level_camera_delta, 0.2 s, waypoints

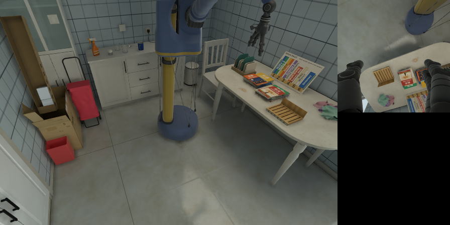R 638 470 1296, 0 100 0, 1 0 100, 152, tips 0 -92 177, 15 90 178, -15 90 178. Base. Camera 1754, 1 64 77, 100 -1 0

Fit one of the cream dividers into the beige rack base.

R500500499500500500500 B501514489
